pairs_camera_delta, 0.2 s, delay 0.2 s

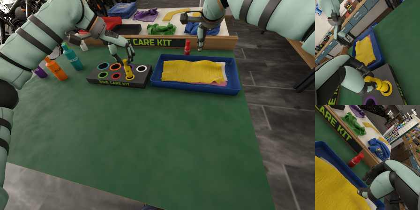R 165 -227 473, 8 61 79, 22 -79 58, 18, tips 13 24 104, 18 55 105, 3 55 105. L -120 -160 457, 9 61 79, -99 16 -1, 10, tips 13 -26 104, 18 -48 105, 3 -51 105. Base. Camera 357, -8 -61 -79

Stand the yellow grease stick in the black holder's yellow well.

R: position x=+0 y=+0 z=+0 rotation rx=+0.0 ry=+0.0 rz=+0.0 grip=-1 thumb thumb_x=+0 thumb_y=+0 thumb_z=+0 index index_x=+0 index_y=+0 index_z=+0 middle middle_x=+0 middle_y=+0 middle_z=+0 | L: position x=+1 y=+6 z=+7 grip=-10 thumb thumb_x=+3 thumb_y=-16 thumb_z=-5 index index_x=-1 index_y=+11 index_z=-5 middle middle_x=+0 middle_y=+5 middle_z=-2 | base forward=+0 left=+0 turn_left=+0.0
